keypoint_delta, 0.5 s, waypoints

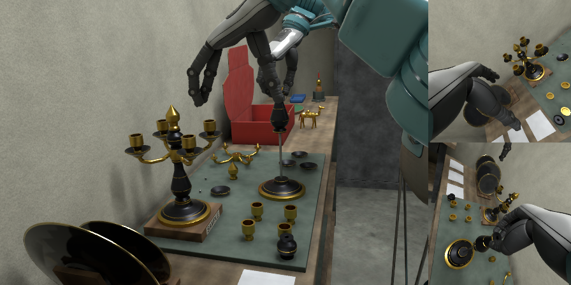R 137 145 820, -3 100 3, -87 -1 -50, 16, tips 16 30 124, 22 61 125, 4 62 125. L 28 96 533, 0 100 0, 94 0 -33, 96, tips 15 12 123, 21 -106 124, 4 -106 125. Camera 408, -2 30 95, 100 8 0

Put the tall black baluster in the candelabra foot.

R500574500487500492512500507t500521493i499488495m501489495 L500500500
